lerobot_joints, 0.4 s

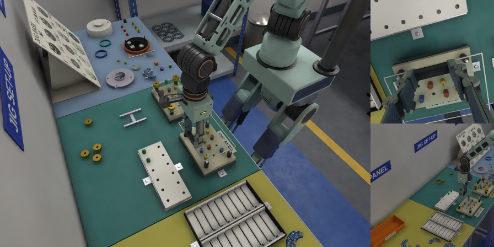R joints -23 26 -10 112 6 42 12, 463 118 117, 0 0 -100, -4 -100 0, 53. Torso joints 352. Base. Camera 725 527 756, -32 -56 -77, -87 49 0
{"j1.pos": -23.4, "j2.pos": 26.5, "j3.pos": -9.8, "j4.pos": 112.1, "j5.pos": 6.4, "j6.pos": 41.9, "j7.pos": 11.8, "grip.pos": 38, "t1.pos": 352.4, "forward.pos": 0.0, "left.pos": 0.0, "turn_left.pos": 0.0}

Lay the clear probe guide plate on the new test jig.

{"j1.pos": -23.5, "j2.pos": 27.6, "j3.pos": -9.3, "j4.pos": 112.6, "j5.pos": 7.1, "j6.pos": 40.4, "j7.pos": 12.1, "grip.pos": 31, "t1.pos": 352.4, "forward.pos": -0.1, "left.pos": -0.1, "turn_left.pos": 0.0}
